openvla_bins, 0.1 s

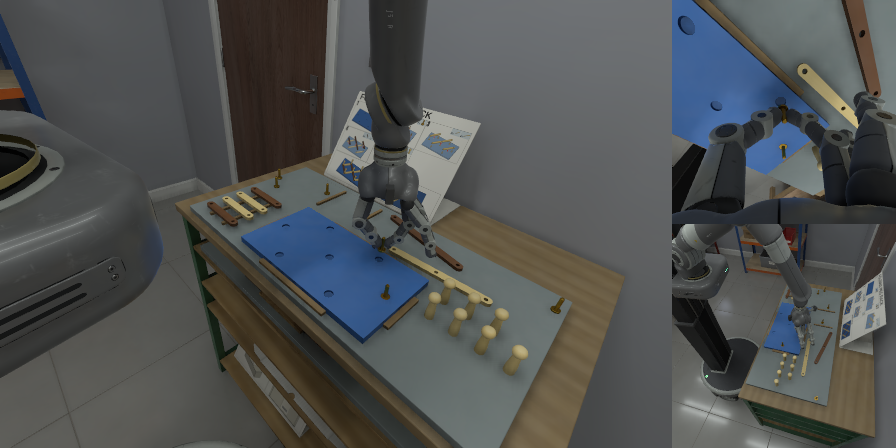R 100 31 684, 1 83 55, 100 4 -8, 3, tips 0 -14 176, 30 99 175, 0 12 178, -30 95 176. Base. Camera 493, 6 -83 -56

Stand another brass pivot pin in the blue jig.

128 129 129 128 128 128 0 128 128 128 128 128 128 128 128 128 128 128 128 128 128 128
